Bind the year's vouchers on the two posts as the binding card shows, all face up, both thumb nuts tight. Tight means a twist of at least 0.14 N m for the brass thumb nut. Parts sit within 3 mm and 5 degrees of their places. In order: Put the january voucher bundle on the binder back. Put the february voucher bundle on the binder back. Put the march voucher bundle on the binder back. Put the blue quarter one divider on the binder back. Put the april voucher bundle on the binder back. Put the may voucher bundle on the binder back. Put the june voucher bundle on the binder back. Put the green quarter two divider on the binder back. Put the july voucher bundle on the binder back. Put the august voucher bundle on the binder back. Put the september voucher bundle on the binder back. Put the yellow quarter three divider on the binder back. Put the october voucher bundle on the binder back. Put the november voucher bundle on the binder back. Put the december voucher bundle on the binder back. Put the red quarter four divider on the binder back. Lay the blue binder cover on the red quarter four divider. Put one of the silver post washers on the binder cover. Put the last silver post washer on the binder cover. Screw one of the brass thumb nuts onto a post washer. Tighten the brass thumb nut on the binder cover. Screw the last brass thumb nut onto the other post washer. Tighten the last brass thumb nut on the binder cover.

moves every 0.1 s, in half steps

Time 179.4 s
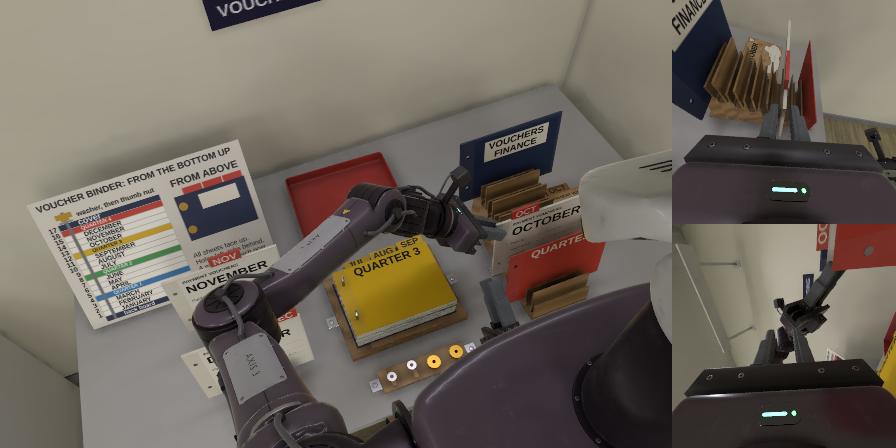C555 R547698357472443577481582554025e617685277 L559708389581556517532482407016e456651319

hold
L502500498
hold
hold
hold
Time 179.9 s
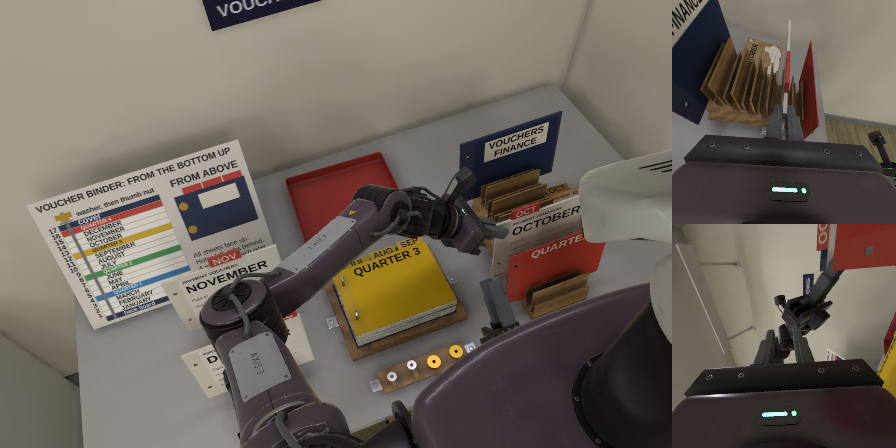C555 R547698357472443577481582554025e617685277 L560709389581556518532483407005e458651320

hold
L496490498
L490476499
L478452499500500500500
L464434496
L441418492
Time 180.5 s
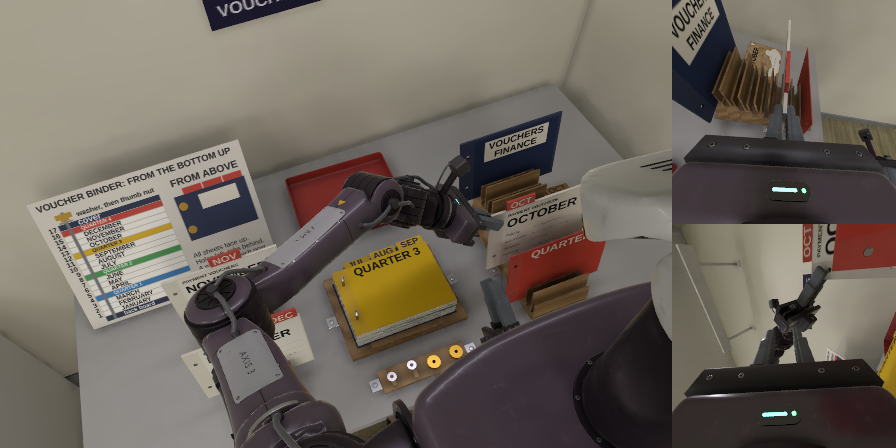C555 R547698358472443577481582554025e617685277 L556700389580557517532483407005e453647319

L423412487
L404426476
L390448465
L379468460
L375480456
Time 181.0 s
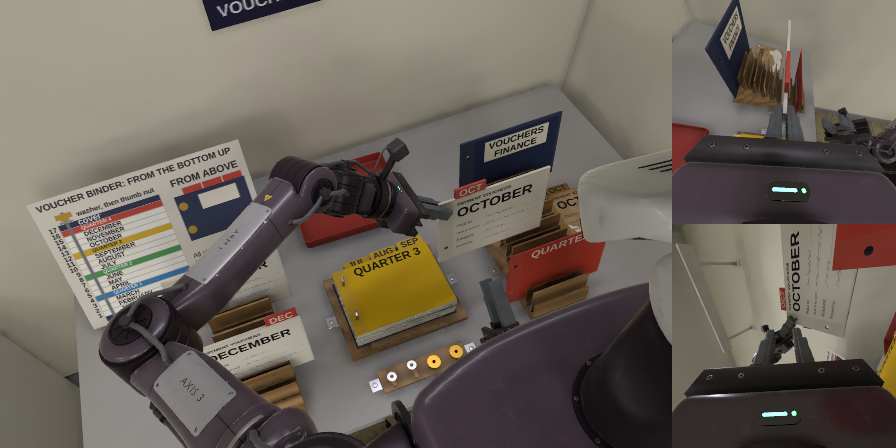C555 R547698357472443577481582554025e617685277 L528684383580557518533483407005e433638306

L379486456496500498500
L389488459490500497500
L418490467475500490500
L446490477461500484500
L473490486449500481500
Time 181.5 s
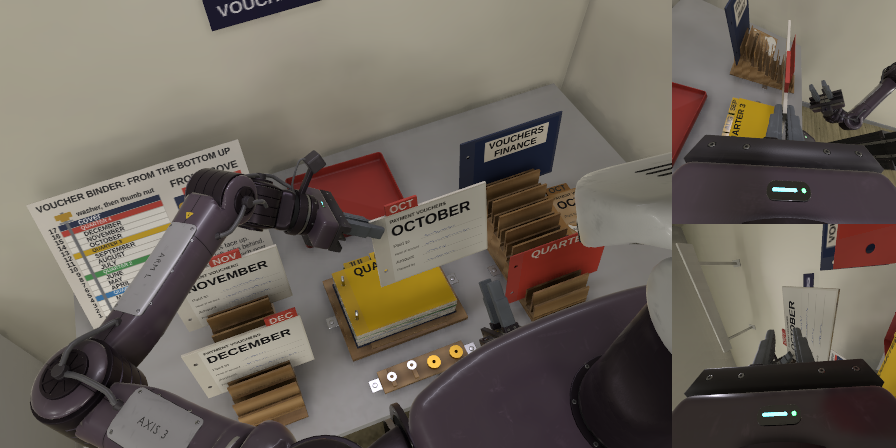C555 R547698357472443577481582554025e617685277 L502681373584554508531465412005e424633294

L485488491440500478500
L489488491440500478500
L489488491445500480500e532472558
L494488492459500485500e525468544
L496490496477500491500e516476527
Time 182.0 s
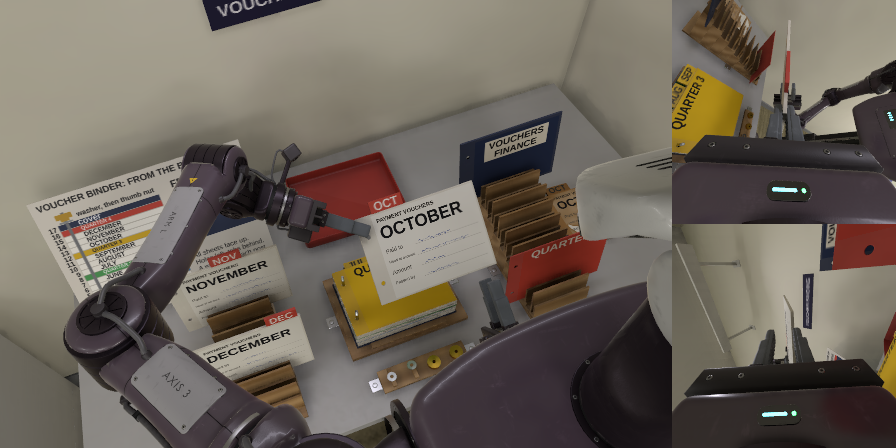C555 R547698358472443577481582554025e617685277 L498678372592536485521422441005e431628307

L500496496490500497500e507488516
L500498496496500498500
L502500496498500498500
hold
hold
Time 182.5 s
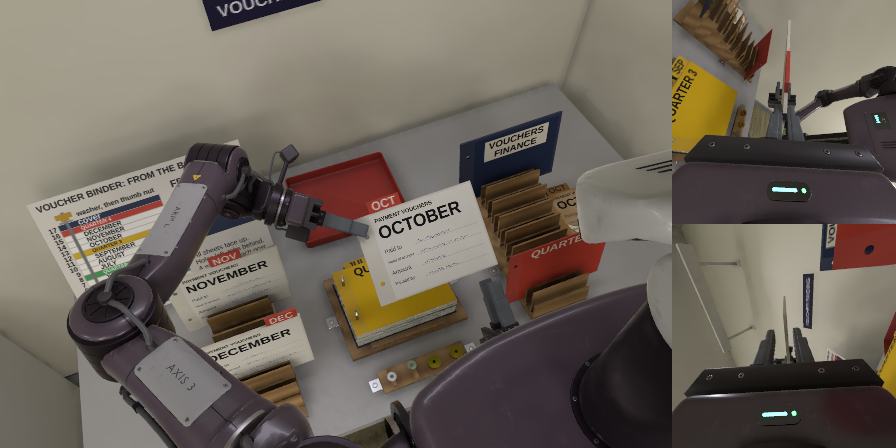C555 R547698357472443577481582554025e617685277 L497678371593533483519418446005e431626308

hold
hold
hold
L506496498
hold
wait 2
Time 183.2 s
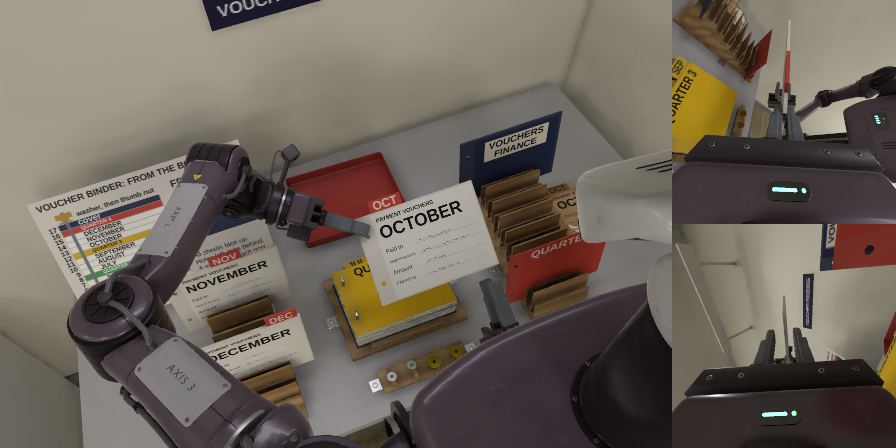C555 R547698357472443577481582554025e617685277 L498677371593533483519418446005e431627308

R500494506
R497488514
R492478527500500502500
R490474533
R492478529
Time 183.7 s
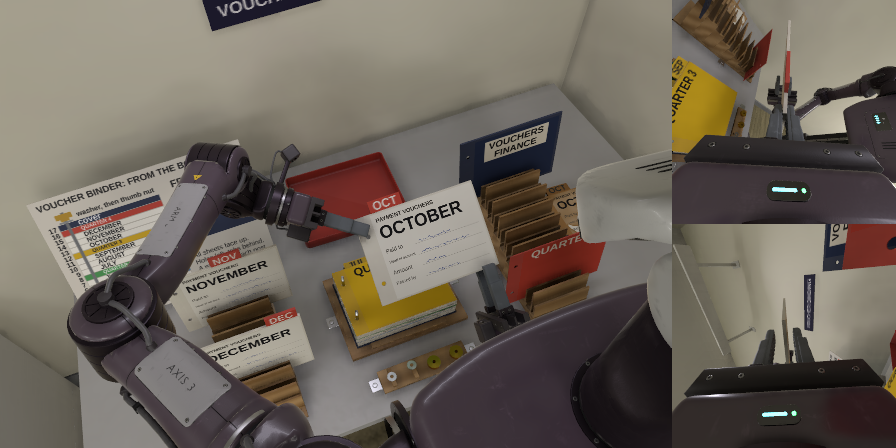C555 R545693364473442577481582554025e618686281 L498678371593533483519418446005e431627308

R495486518500500500475
R499492508
R500496500
hold
hold
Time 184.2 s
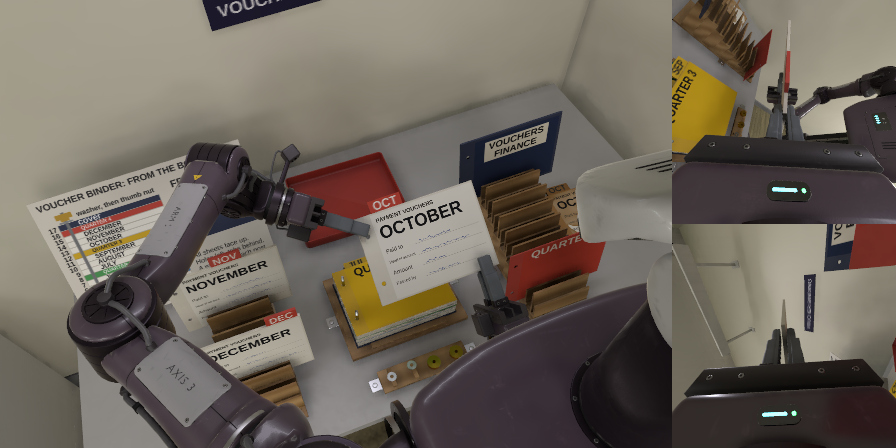C555 R544692366473442577481582554005e619686283 L498677371593533483519418446005e431627308

hold
hold
hold
L502498498500500500515
L502498498500500500511
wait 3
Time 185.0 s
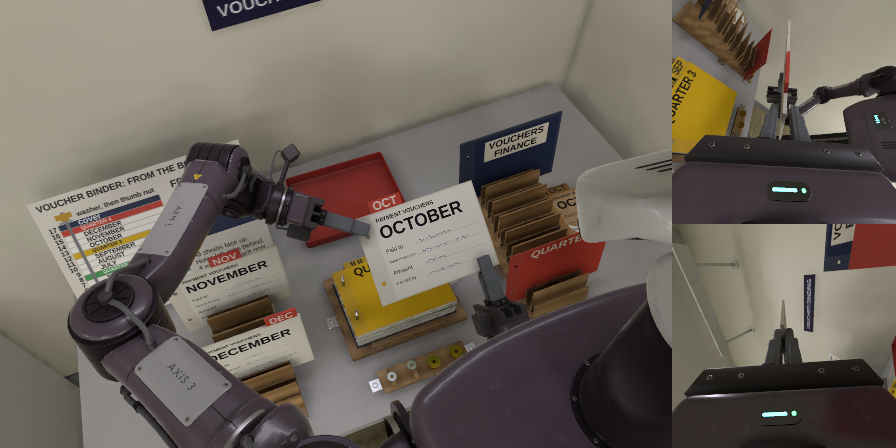C555 R544692366473443577481582554004e619686283 L498677371593533483519418446016e432627308

hold
R502498498
L494496498
L480492501
L466484504504500504500
R502500500 L458480507509502509500e500450506
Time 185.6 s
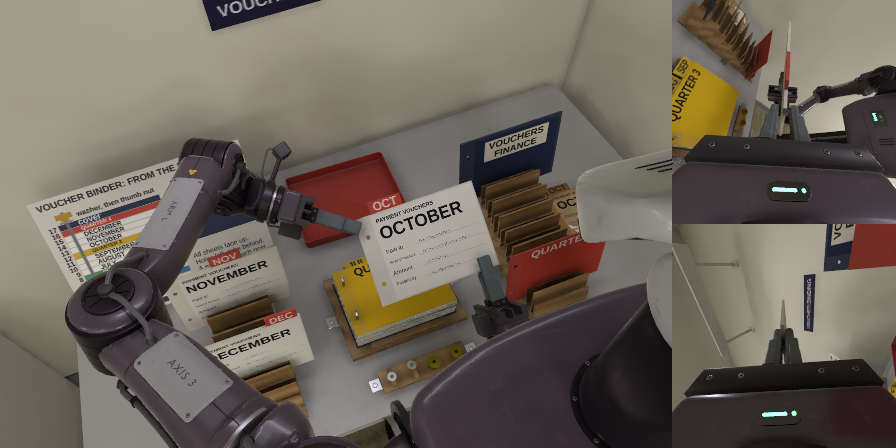C555 R544692366473443577481582554004e619686283 L493676372593534483520419445016e432623309

R498508502494500498500 L466484504519508523500
R494520504486500495500 L480494499530512534500
R491540511475500492500 L492514493537514542500
R487558517465500488500 L495534490541516547500
R483570521459500487500 L497554490543516549500
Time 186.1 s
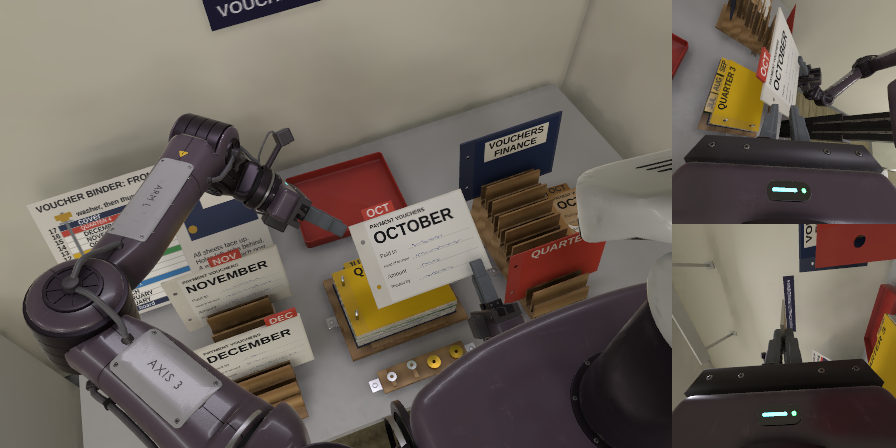C555 R542701369470460586487591538004e621686283 L487678372575565488534447422016e428611304

R481576521457500485500 L497566488543516547500e480500473
R481574519457500485500 L495570488543516547500e482508475
R483570515461500488500 L495568490541514545500e489510481
R489560511473500492500 L497570492530510534500e494510492
R494548506486500495500 L500570494519506521500
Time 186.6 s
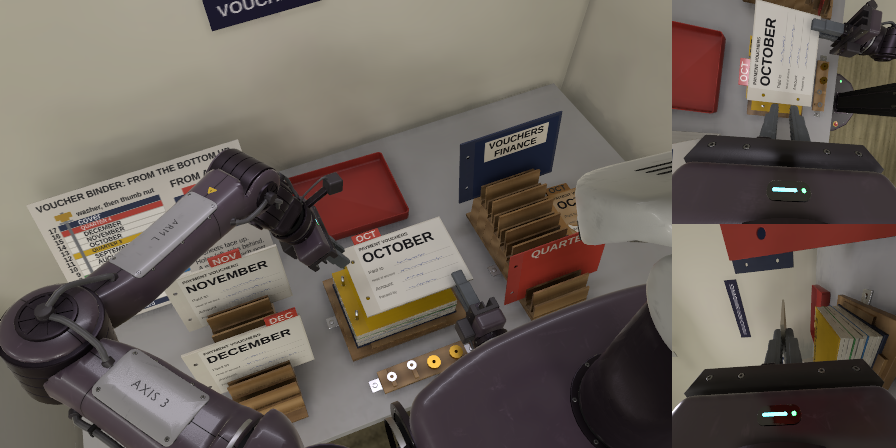C555 R537721374467496594499600503004e621686284 L486697370542590510534494406016e424613298

R498530502494500498500 L500556498509502511500
R502516498498500500500 L500536498502500504500
L502516500
R502500498 L502504498
L502500498
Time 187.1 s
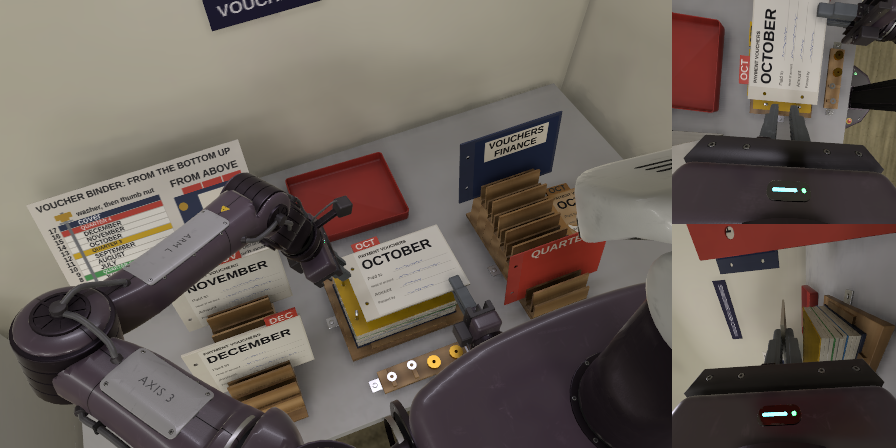C555 R536726374467500594500600500004e619686284 L486706370538591513533500406016e424616299

hold
hold
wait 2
R496500496
R488502493
R479506491
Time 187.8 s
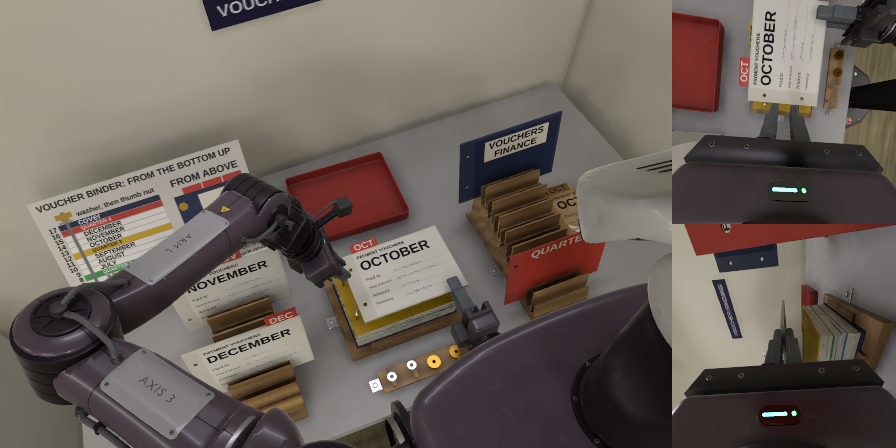C555 R535726373467500594500600500004e617687284 L486706370538591513533500406016e425616299

R475508492498500500500 L502498498
R484508493
R494508494 L502498498
R500512496502500500500
R502514498502500498500
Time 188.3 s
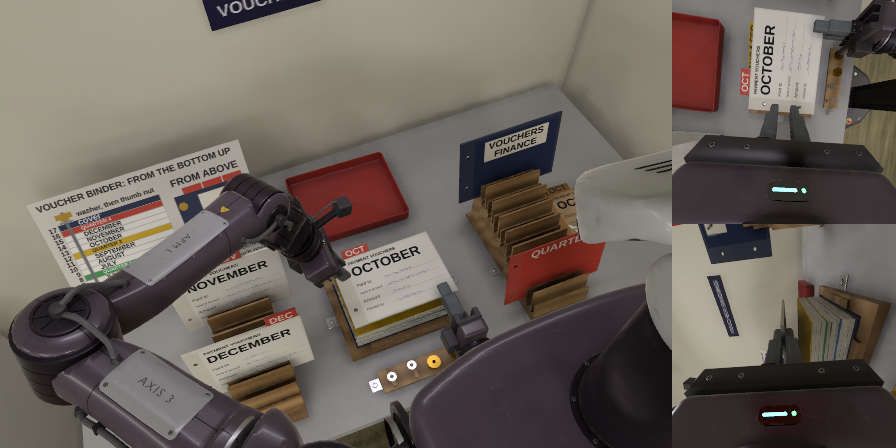C555 R531729372467500594500600500004e613688283 L486706370538591513533500406016e424616299

R502516500504500494500
R502514500503500492500
R502508500
hold
hold
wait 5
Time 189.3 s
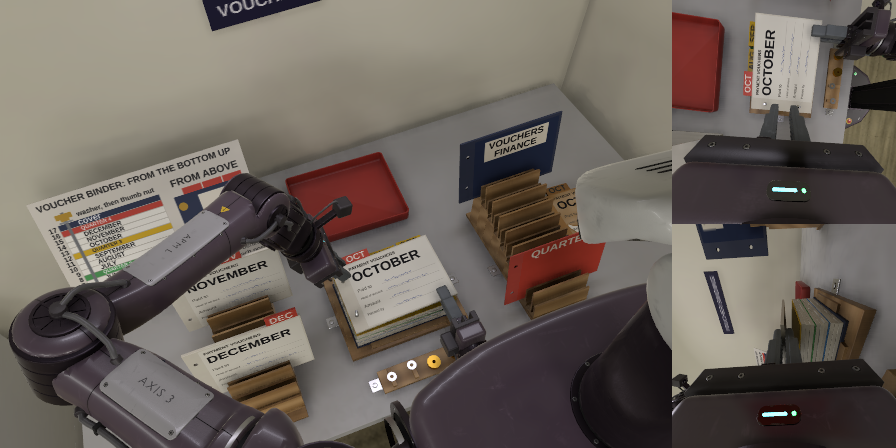C555 R531732372467501594505600501004e612689284 L486706370538591513533500406016e424616299

R502498500502500500514 L514498495503496492509
R502498500502500500507 L532496492505490480500
L549494485508480461500
L565488482513472447500
L567478482514468439500
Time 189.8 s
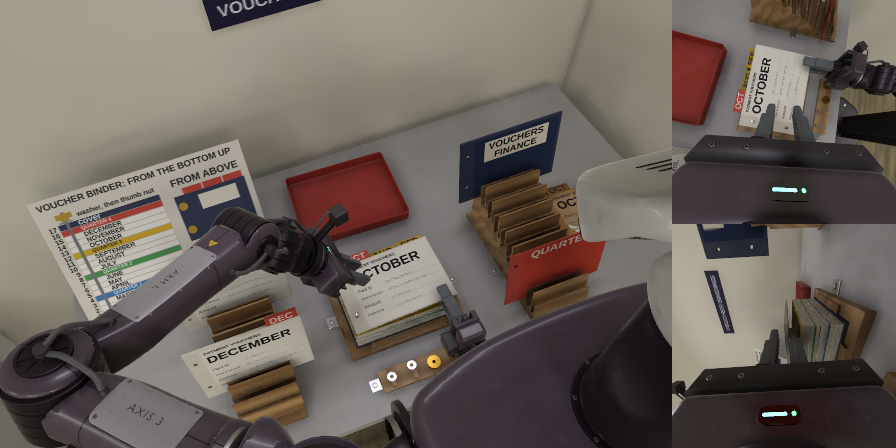C555 R531732372467500594506600502017e612689284 L496705367558577525545494411025e420624289

R502500496 L561470482514466437500
R505500492 L551464483514466435500
R509498483 L541460483516466433500
R514494469 L527456484516466433500
R517486459 L517456481516464435500
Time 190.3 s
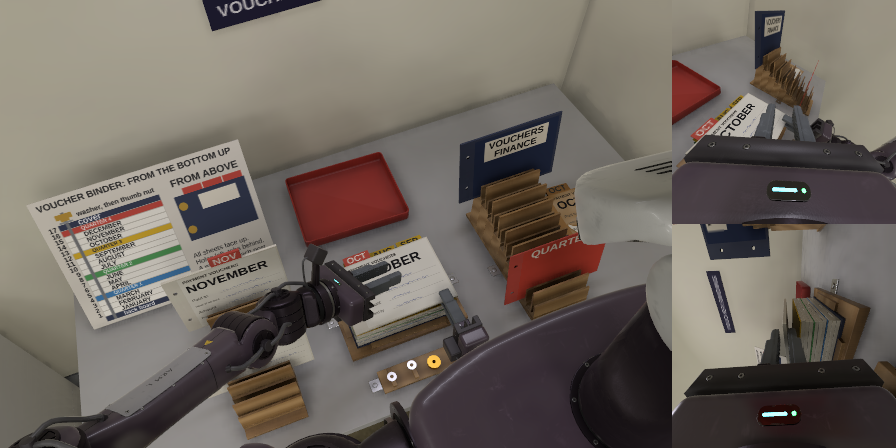C555 R532732369467500594506600502011e613688282 L508696363579529554561471426025e417637269

R510468461506492496500 L509460479516464435500e514550471
R498450472511482489505 L501468478516466435500
R487438487521468481500 L494478476516466435500
R476432496528458474500 L490488475514464433500
R462434502532452470500 L482498469514464433500
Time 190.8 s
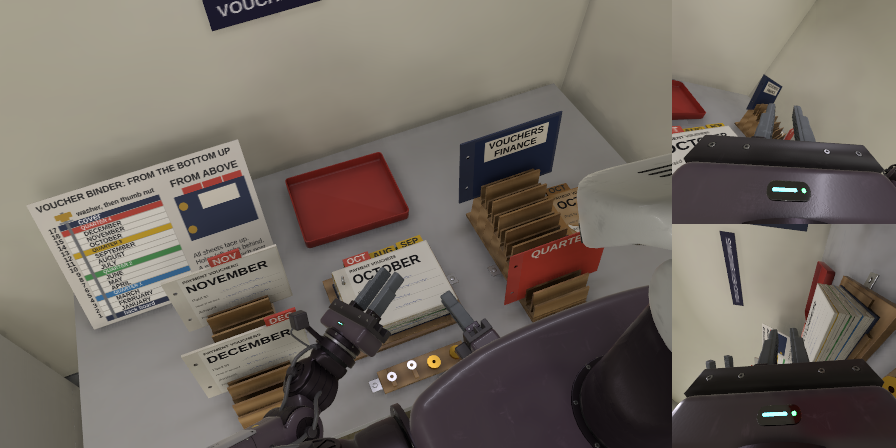C555 R530718362447494584517597518016e630683289 L507688357558476578556442441025e424655263

R452438503534448468500 L473504462516464435500
R436448506534448470500 L465512456516466435500
R419456511534448470500 L463518452516466435500e614598441
R409460518534450468500 L458528447514466437500e637586419
R405464520534448468500 L456538443512468441500e651566414
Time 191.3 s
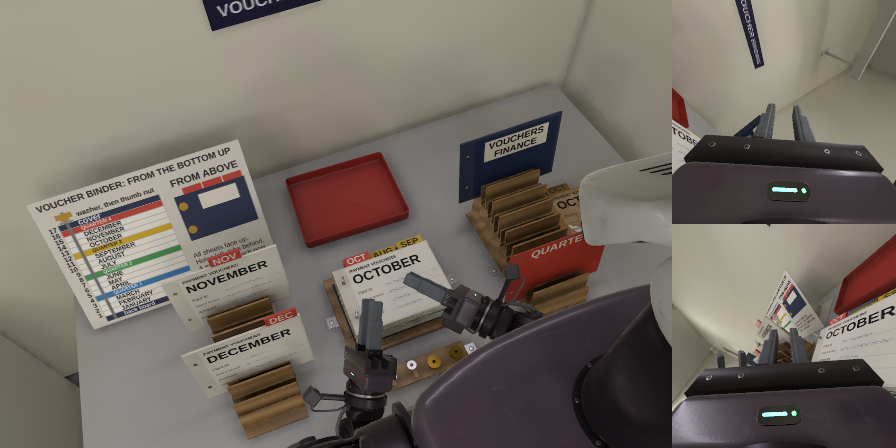C555 R511705366412494547526577558016e639675317 L497692346507445583531422446025e452681249

R407468518532448468500 L465534450509474455500e630540434
R409472520534448466500 L476526465506482470500e595522456
R413474520534446466500 L487514483503490484500e555510478
R417476523532448466500 L496506494502496494500
R419476525534448466500
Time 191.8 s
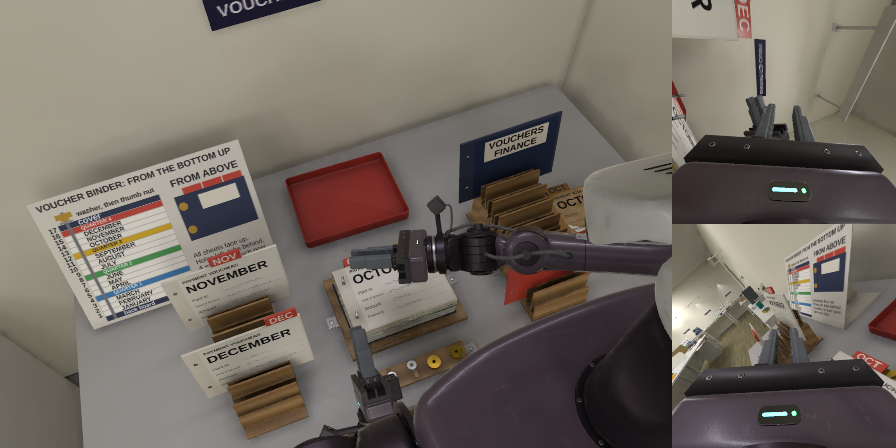C555 R487697371401516502510548587016e625666345 L491698338481443580519418446025e473686238

R423476525534448466500
R430478527534448466500 L500498496
R436480526532450468500
R441486522528456472500
R449494515523466477500
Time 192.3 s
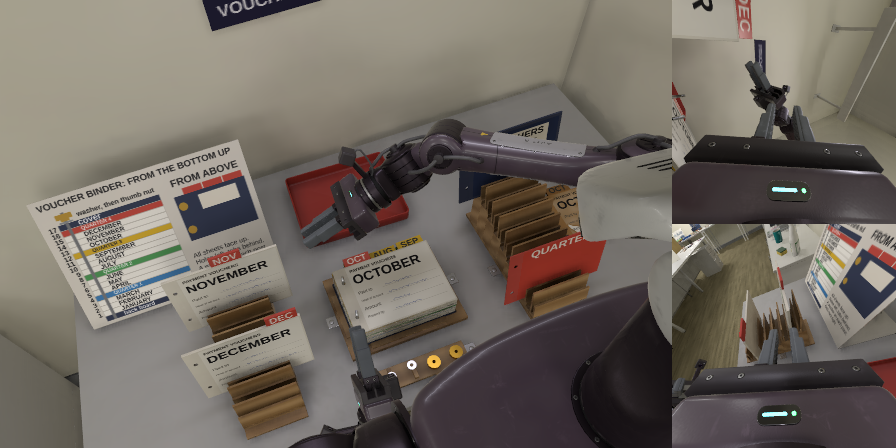C555 R468693379419548468476522595016e592644367 L491698338481443580519418446025e473686238

R464500506515480485500
R480504497508492494500
R492504495
R498500498
R502500498500500500500
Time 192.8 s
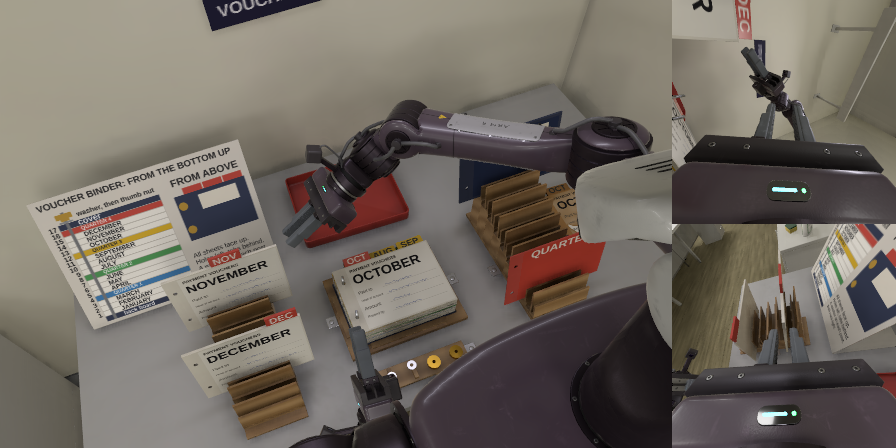C555 R462694380426556464468517593016e579637368 L491698338481443580519418446025e473686238

R502500498
hold
hold
hold
R496504494
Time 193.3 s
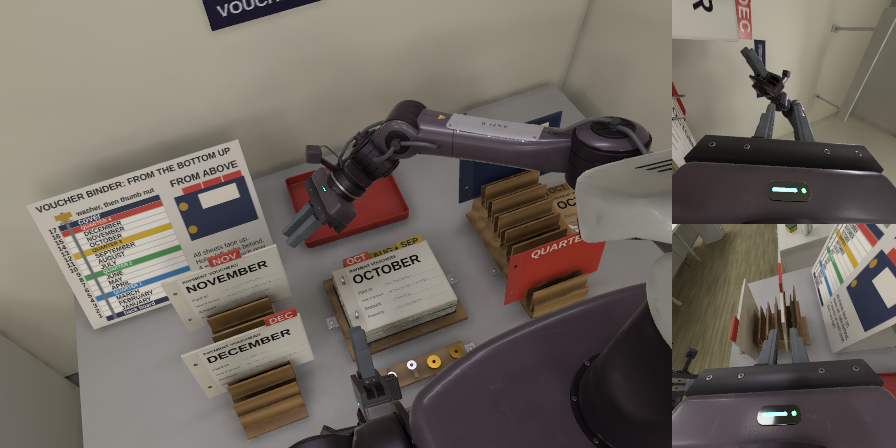C555 R461694380426556464468517593016e579637368 L491698338481443580519418446025e473686238

R485510489
R473520482
R465526478
R469522482
R479514487502500500484
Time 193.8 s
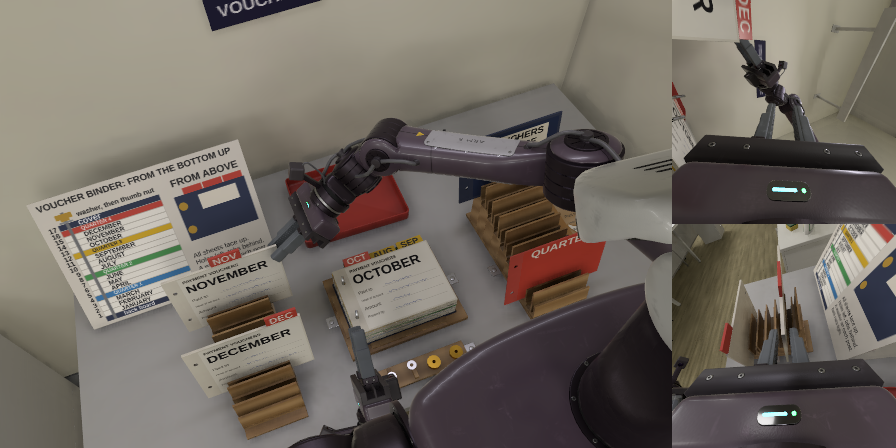C555 R453700376426556464468517593016e571639365 L491698338481443580519418446025e473686238

R494506492
R502502498500500500500
hold
hold
R502496498
hold
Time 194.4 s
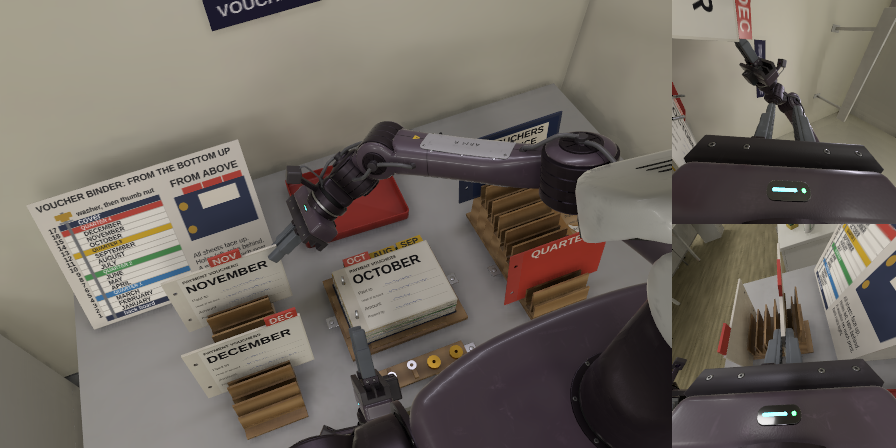C555 R453701375426557464467517593004e569640364 L491698338481443580519418446025e473686238

R504488500
R508478503
R521460513
R537446522
R562438530
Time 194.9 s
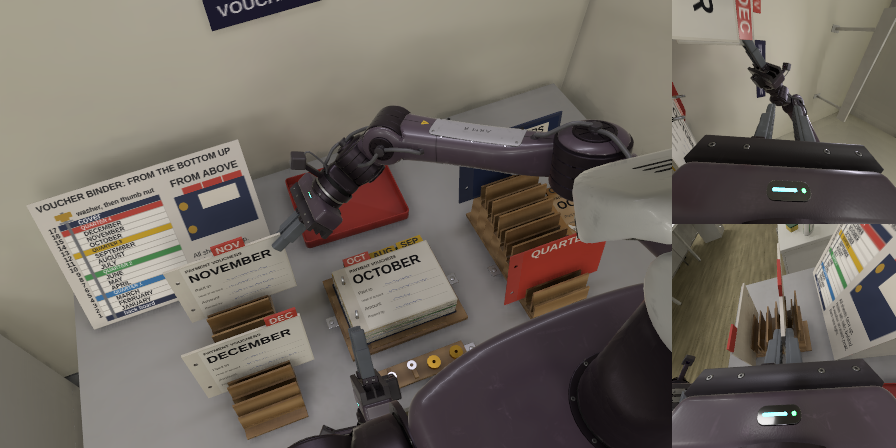C555 R457693378426557464467517593004e575636367 L491698338481443580519418445025e473686238

R585440539
R605454543
R617470545
R623484542
R625488540
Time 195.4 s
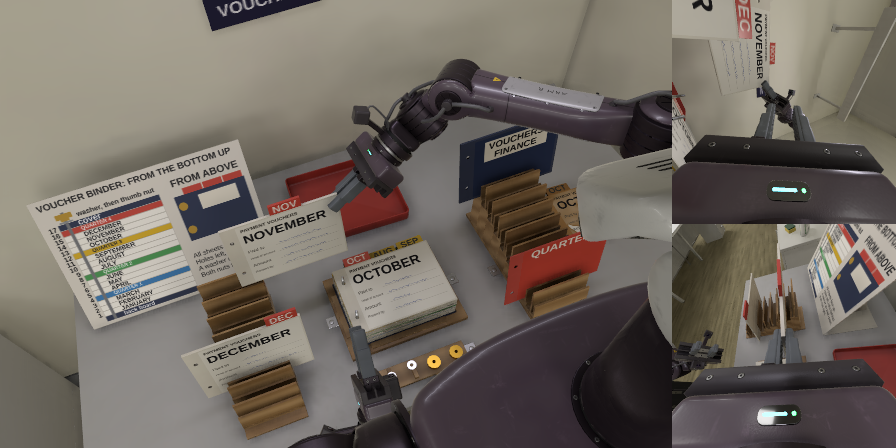C555 R485683390426557464468517593004e600631371 L491698338481443580519418446025e473686238

R618490534494500498500
R606492521486500497500 L502500498
R584492497471498492500 L512500501e512502499
R562490472457498485500 L524498506e526504496
R545490455447500481500 L547498515e542506499
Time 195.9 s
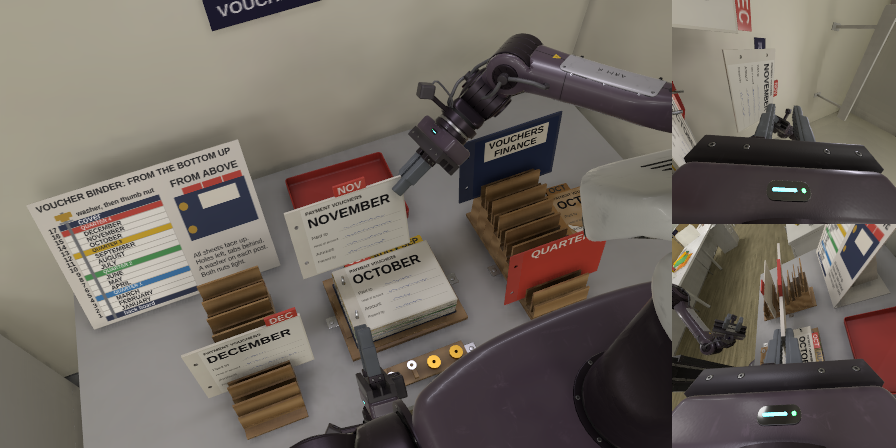C555 R511680393430553453469537588004e613627370 L494698339481443580519418446025e476687238

R539490447443500480500 L566500522e556508502
R535490448443500480500 L576500525e563508506
R531488452447500481500e484490505 L574498523e559506510
R524490462459500487500e490486505 L553498517e541502511
R513492477475500492500e494490502 L531498508
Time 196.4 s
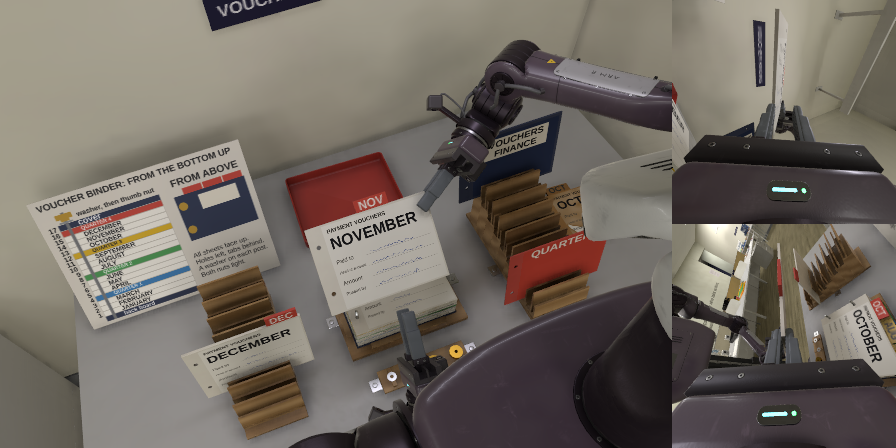C555 R520678381437536431479578559004e611626370 L512698345481442580519418445025e491688239

R505498486488500495500e492498503 L514500503
hold
hold
hold
hold
hold
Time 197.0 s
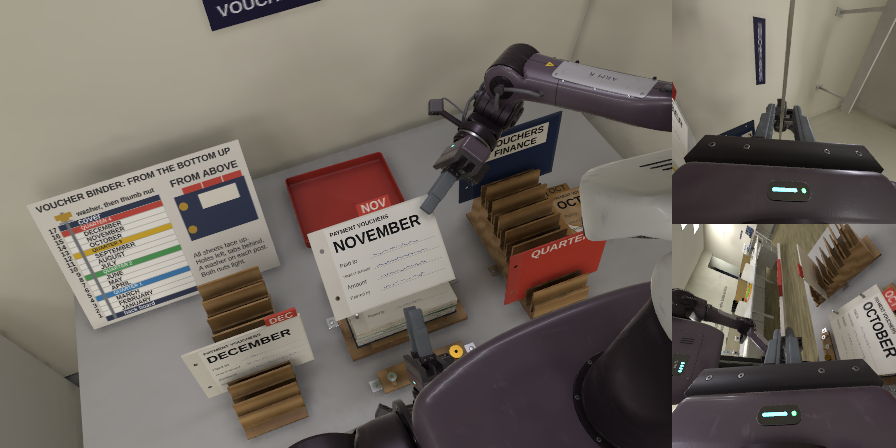C555 R521678379438533429481582555004e611626370 L514698346481443580519418446025e492689240

hold
R497496492 L496500496
R495496492
hold
hold
hold
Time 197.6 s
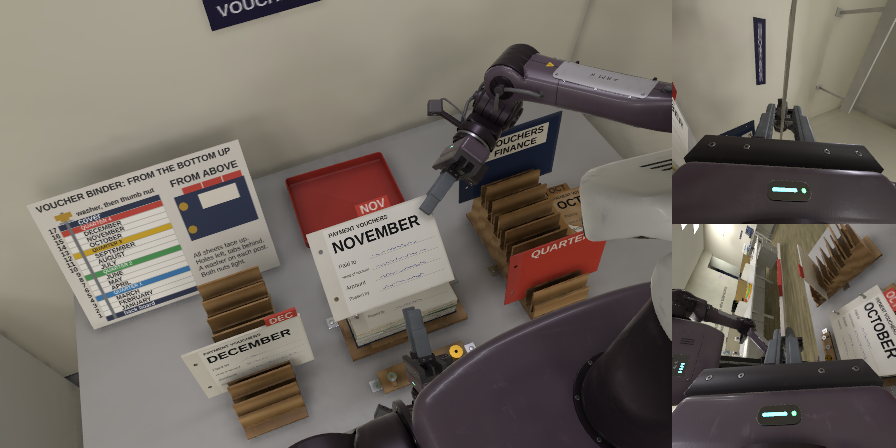C555 R520677379438533429481582555004e611626370 L514698346481443580519418446025e492689240

L496494506
L495486514
L494478524
L492474533
L492474529502502500500
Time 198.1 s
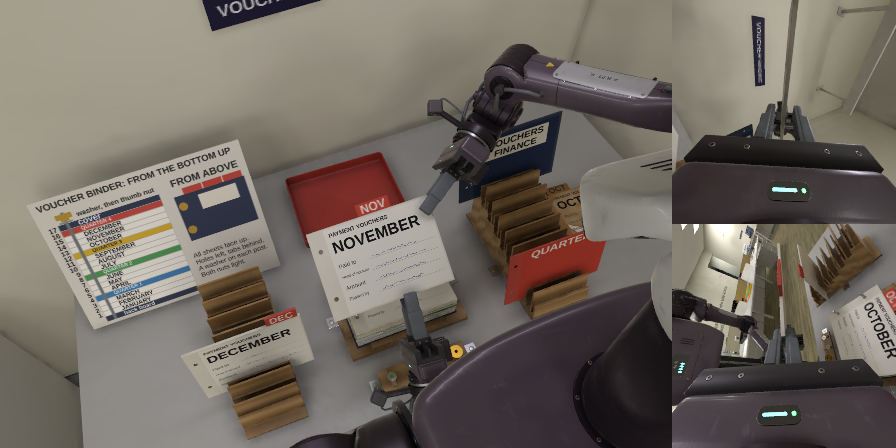C555 R520677379438533429481582555004e611626370 L512693353481442580519418445025e489689243

R500498496 L495482518502502500475
L496492506
L498498498
hold
hold
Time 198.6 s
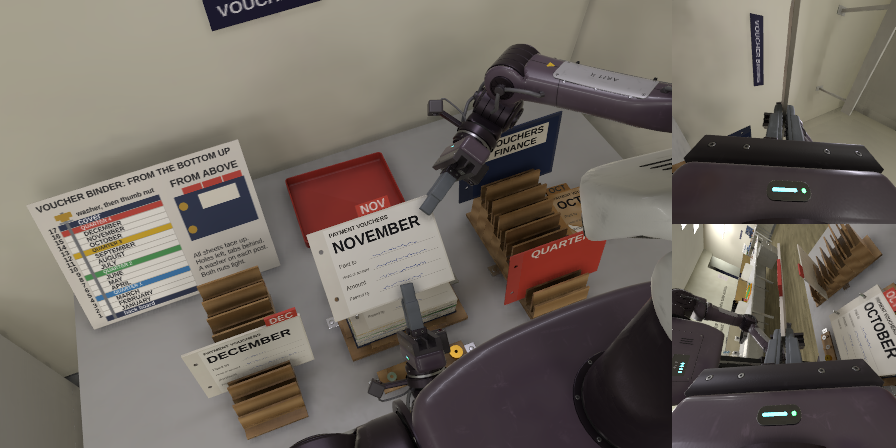C555 R520677379438533429481582555004e611626370 L512692354482442579518419445005e488690244

hold
R498498496500500500514
R500498496500500500512
R500498496
hold
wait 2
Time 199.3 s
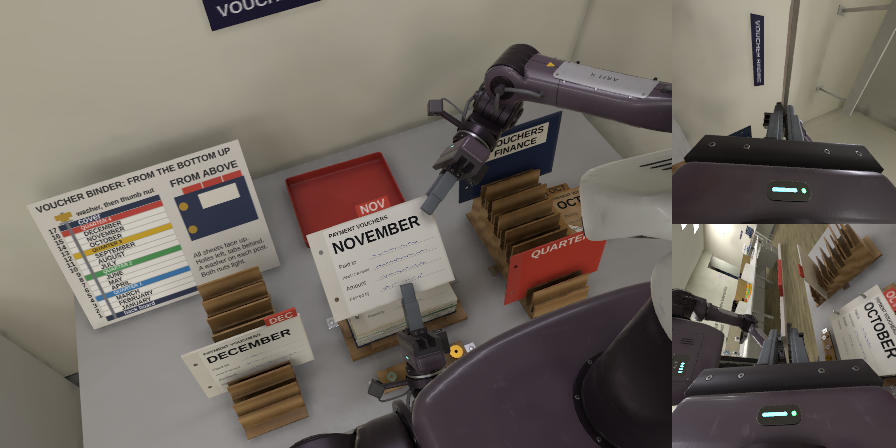C555 R520677379438533429481582555016e611626370 L512692354482442579518419445004e488690244

hold
R504496502
R511492511
R519486523502498500500
R526482528508498499500 L500500500498500500500
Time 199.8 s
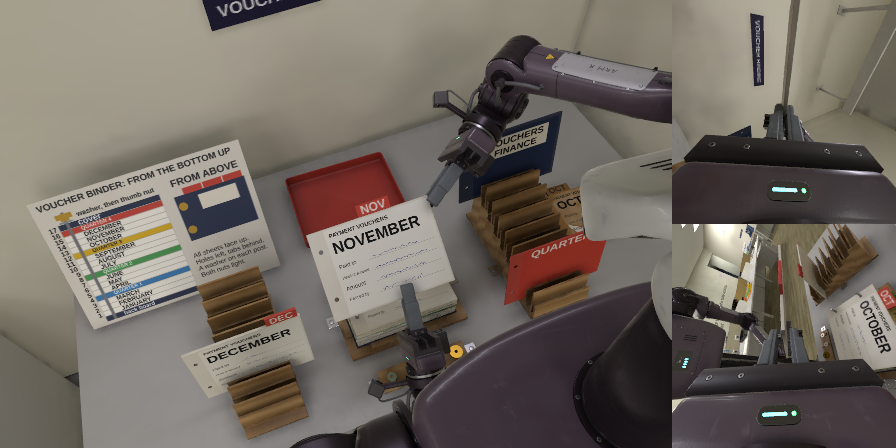C555 R524676383439534429481581556016e610623371 L512692354482442580518418445004e488690244

R522482525522496501500 L502508504494500498500
R513490513536494502500 L509520509488500497500
R494512496546492501500 L517540519475500492500
R475534486554492501500 L524560531465500488500
R452560475556492500500 L526572536459500487500
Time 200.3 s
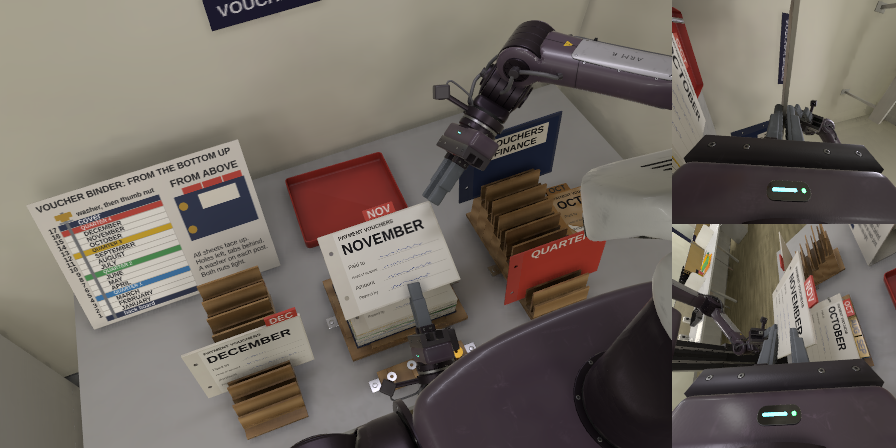C555 R523679385442560444476553581016e616618370 L516703360478463590512407465004e490690245

R436580470556492500500 L528576536455500485500
R430590466554490501500 L526576534457500485500
R430590466554492501500 L524572531461500486500
R432588466550494501500 L517560521471500490500
R438584468540494501500 L511546509484500495500
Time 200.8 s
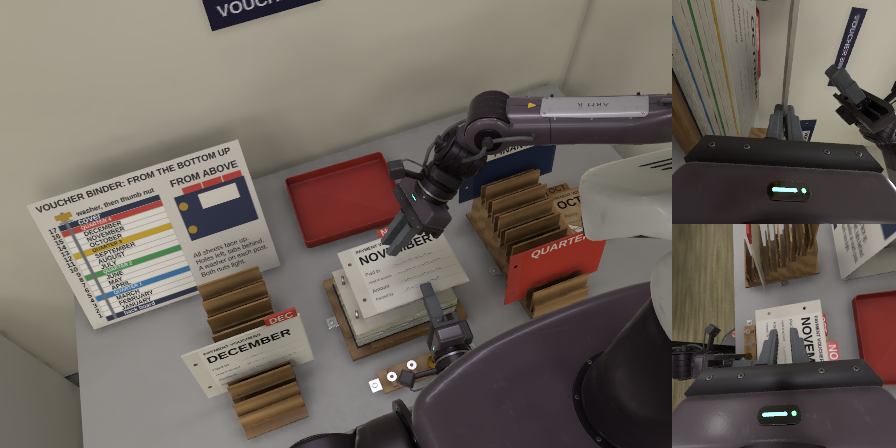C555 R504704376445580474468509594016e611625370 L523722369475498597501400498004e497690248

R444574472526496500500 L504530502494500498500
R453564479514498501500 L500516500
R467546486
R481526489502500500500
R492510495
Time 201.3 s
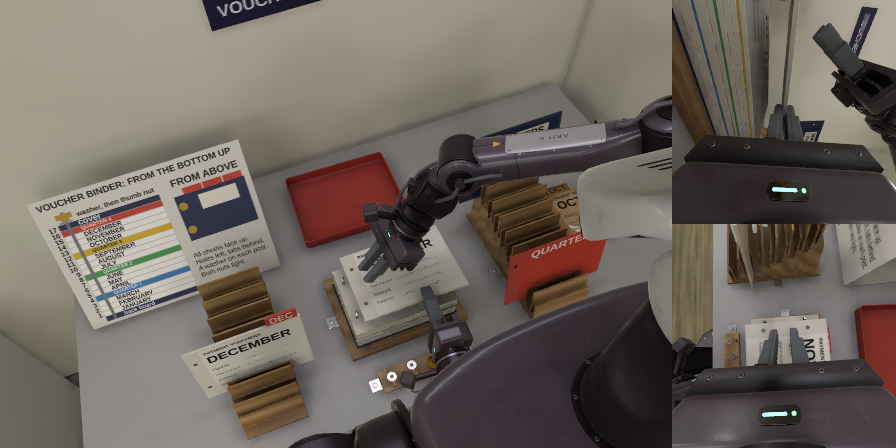C555 R494716373446582481467500594016e601632371 L523726369475500597500400500004e499690249

R498504496
hold
hold
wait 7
R491494491498500502500 L494500494
R481490481494502506500 L485502491
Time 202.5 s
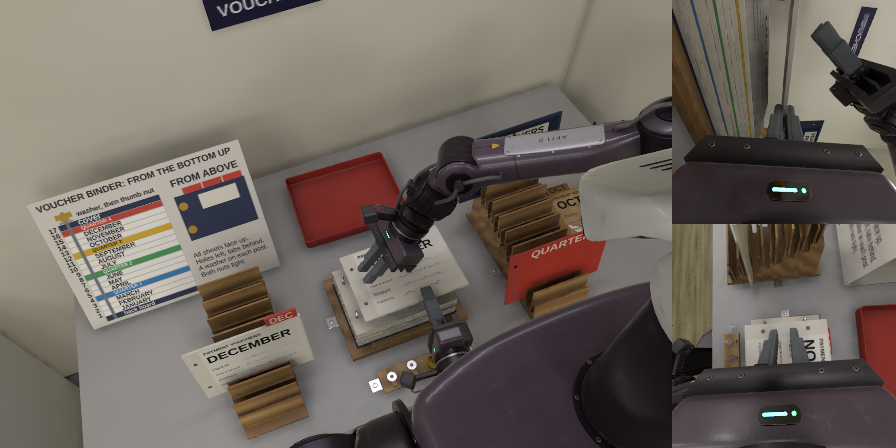C555 R494717372445581480467500594016e601633371 L522726369475500597500400500004e498690249

R466484464489502511500 L477506489
R453478451483502515500 L475508490
R442472442479502519500 L483508491
R438468440479502521500 L492508495
R440470442479502521500 L498510496502500496500
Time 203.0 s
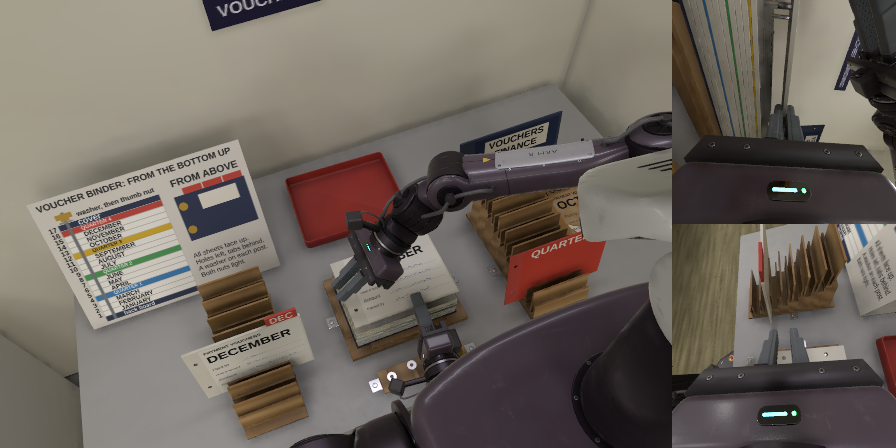C555 R480710360433568470468510594016e598639369 L518728367475500597500400500004e496690247

R447472447481502519500 L500510498504500494500
R462480462487502513500 L500512498503500492500
R479488477492500506500 L500508498503500490500
R489492489496500504500 L500504498503500492500
R498496494
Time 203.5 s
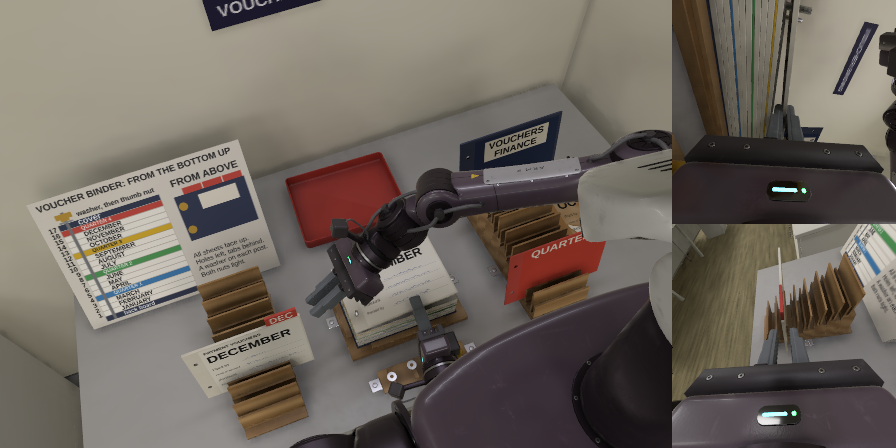C555 R471706351426557464467517593016e595644367 L518731367476499597492400497004e497690248

L500500498
hold
L500498498
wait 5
L502498498
hold
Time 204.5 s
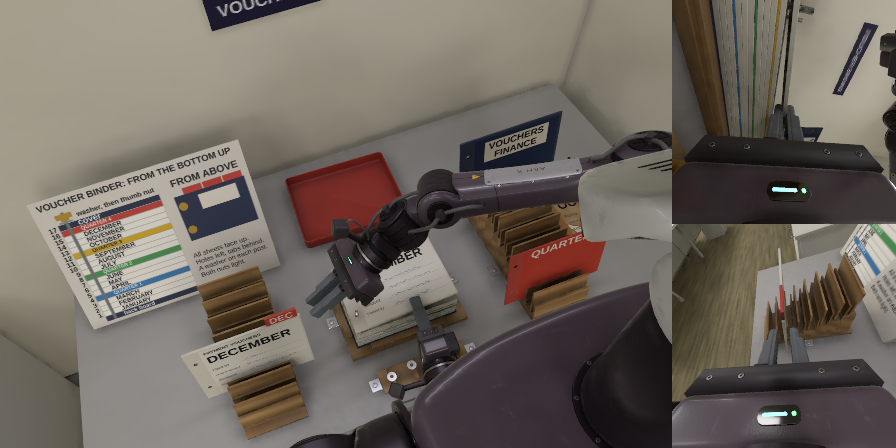C555 R471706351426557464467517593016e595645367 L518731367476499597492400497004e498690248

hold
hold
R492504493 L500498498500500500514
R481512489 L500498498500500500507
R471522482
R465526478
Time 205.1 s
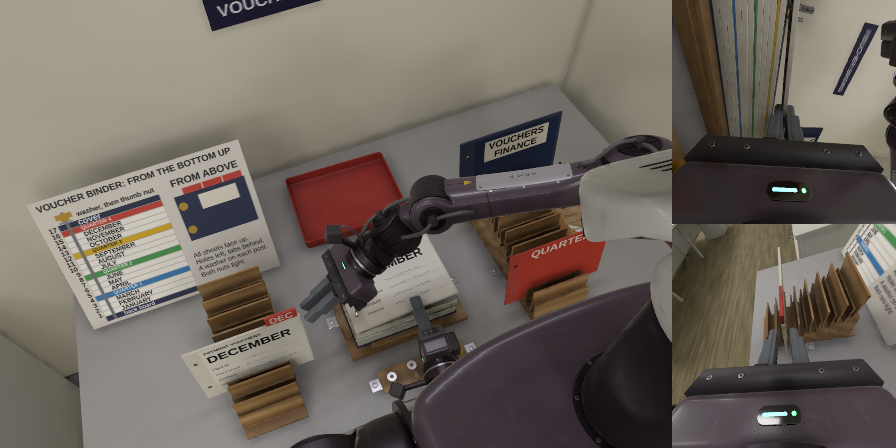C555 R467709349426557463467517593016e591646366 L518731367476499597492400497004e498690248

R469522482
R479516487500500500484
R492508493
hold
hold
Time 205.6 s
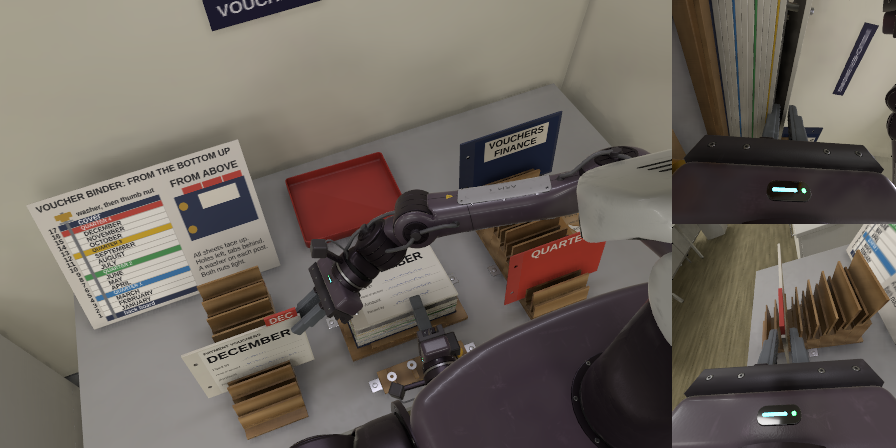C555 R462713347426556463467518593015e586649365 L518731367476499597492400497011e498690248

hold
hold
R500496498
R502488502
R506476506
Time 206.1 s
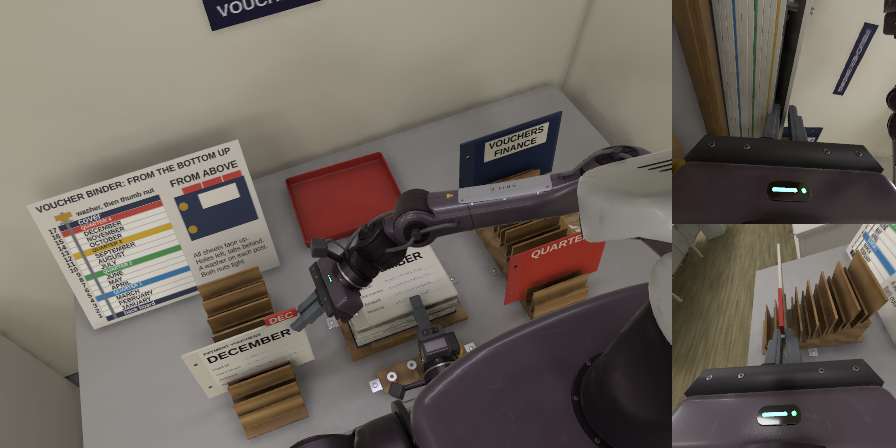C555 R463712347426557463467518593004e586648365 L518731367476499597492400497011e498690248

R517454513
R529430520
R546410531
R562404536
R583418541 L503498492
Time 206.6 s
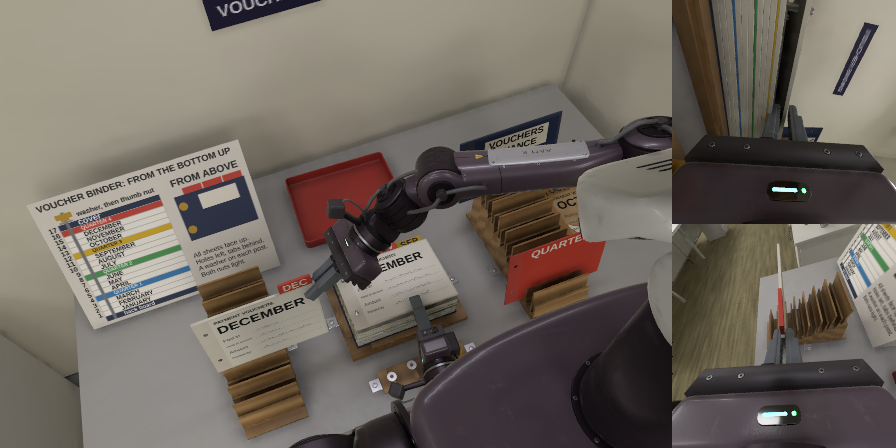C555 R473693354426557464468517593004e598638369 L518731367476499597492400497011e498690248

R599440544 L507498482
R615462545 L514494463
R623476544 L515488451504500502500
R623484544496500500500 L511474445512498505500
R613486543492500499500 L501458446525498512514
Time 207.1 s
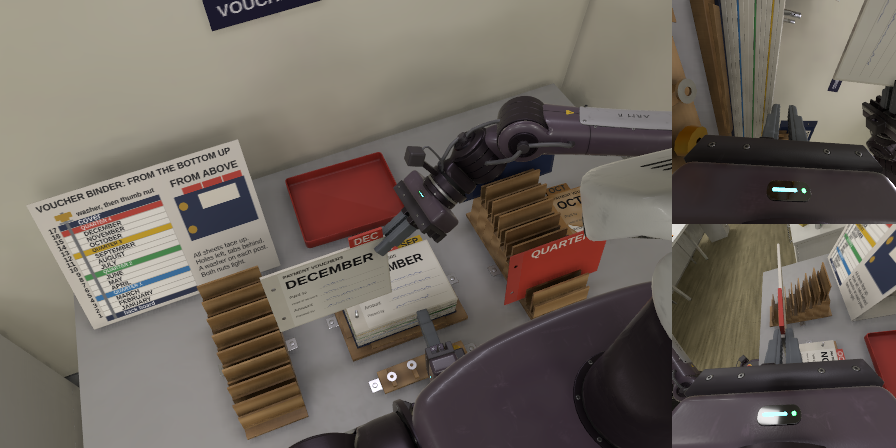C555 R504682367426556463468518593004e626630365 L521728357475495597494400493011e498689241

R587490537477500491500 L487442453537498520500
R554490531461500486500 L475432457548498525500
R526490526447500481500 L471426462552498525500
R514488523440500478500 L474424466550498523500
R509488519440500478500 L481424477537498518500
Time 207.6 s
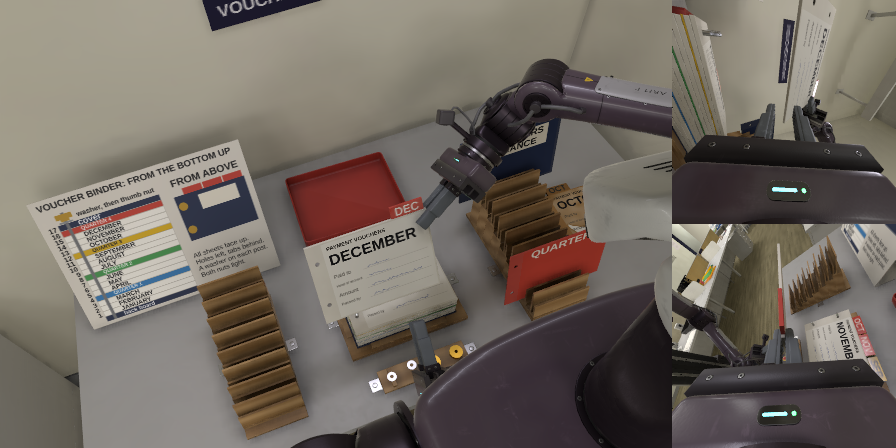C555 R519680375433548443473556578004e624627366 L516710346479452585514412454025e498688241

R509488517445500481500 L487428491523498511500
R505490512457500487500 L492444499
R503492508475500492500 L496466502504500502500
R500496502488500495500 L498484500
L500492498
